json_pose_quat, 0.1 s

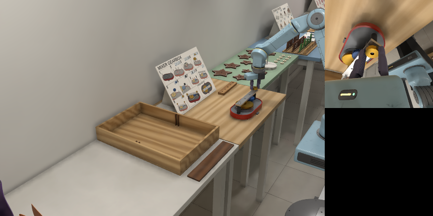R 502 -72 957, -1 0 -100, -60 -80 1, 29. Base. Camera -121 1568 1702, 56 -70 -46, -79 -61 -4
{"arm": {"position": [0.502, -0.072, 0.957], "rotation": [0.003, 0.948, -0.317, -0.002], "gripper": 0.029}, "base": [0.000, 0.000, 0.000]}

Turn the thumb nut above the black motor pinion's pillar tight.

{"arm": {"position": [0.499, -0.068, 0.958], "rotation": [0.002, 0.907, -0.422, -0.002], "gripper": 0.020}}
